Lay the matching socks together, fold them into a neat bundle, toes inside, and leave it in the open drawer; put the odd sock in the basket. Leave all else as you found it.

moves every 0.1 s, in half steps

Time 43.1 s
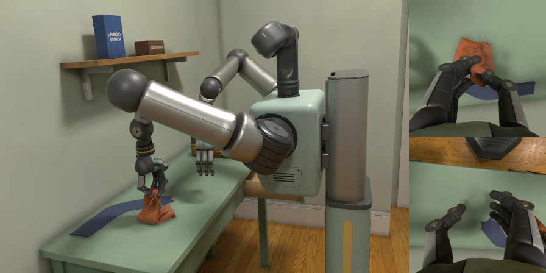C514 R494607561500600500478500402045t500468645i523531647m500531647r477531647e535510619 L447611523503600507429507430004t500506643i523496644m500485648r477497644e456515449

R502498499500466500500 L528534536493520503500
R502498499500468500500 L521536526494514502500
R501500497500468500500 L513538516496510502500m500513496
R501500497500466500500 L511538511498506501500
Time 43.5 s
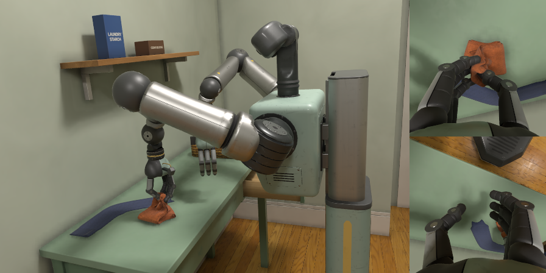C514 R494607561500600500507500400045t500468645i523531647m500531647r477531647e534510619 L452620530501600501419501441004t500506643i523496644m500485648r477497644e456518461

R501498497500466500500e500492494 L510524509498504501500t500495497i500499500m500510496r500498500
R501498497500468500500 L511506506t500501500i500496501m500507498r500495502
R502498499501466502500 L510500504501500502500t500509502i500490502m500501499r500489503
R504498498501466502500 L510500504t500507502i500493502m500504499r500493503
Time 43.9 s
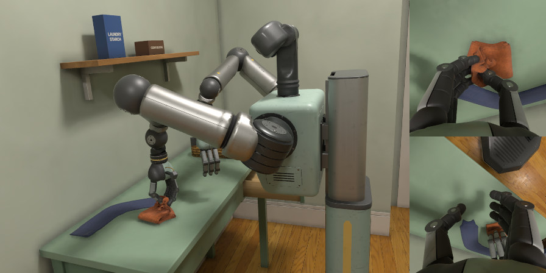C514 R494607561500600500532500405046t500468645i523531647m500531647r477531647e535509619 L454623532500600500419500442007t500510644i523492645m500485648r477492645e455520464

R501498497500466500500 L510500504t500509502i500491502m500500499r500492502
R501500497500466500500 L510500504i500497501m500501499r500497500
R502500499500466500500 L510502504t500507500i500495500m500497499r500495499e505498511
R502498499500470500500 L513498505t500507500i500494500m500493500r500493500
